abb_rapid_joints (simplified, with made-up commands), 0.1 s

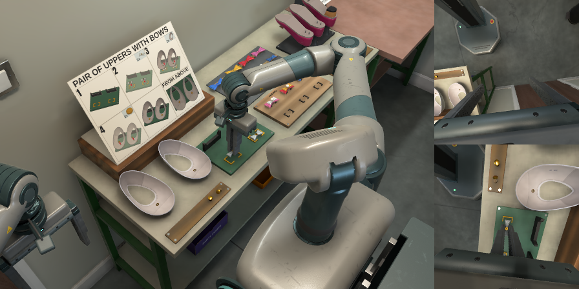R joints 88 63 -94 127 -94 86 -26, 471 -318 56, -1 1 -100, 100 -1 -1, 10. L joints 115 61 -87 126 -65 103 -112, 438 307 280, 0 0 -100, 0 100 0, 128. Torso joints 636. Base. Camera -54 382 1072, 43 -50 -75, -76 -65 0
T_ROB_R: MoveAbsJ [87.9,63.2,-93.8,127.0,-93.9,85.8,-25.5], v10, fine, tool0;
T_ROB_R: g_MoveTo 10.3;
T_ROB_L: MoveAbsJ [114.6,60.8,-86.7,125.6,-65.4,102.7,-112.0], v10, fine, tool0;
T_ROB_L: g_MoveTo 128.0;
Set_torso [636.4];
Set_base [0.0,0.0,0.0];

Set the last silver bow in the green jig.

T_ROB_R: MoveAbsJ [87.9,63.1,-95.8,126.9,-95.3,84.3,-25.4], v100, fine, tool0;
T_ROB_R: g_MoveTo 0.0;
T_ROB_L: MoveAbsJ [114.7,60.8,-86.6,125.6,-65.3,102.8,-112.0], v10, fine, tool0;
Set_base [0.1,0.1,0.0];
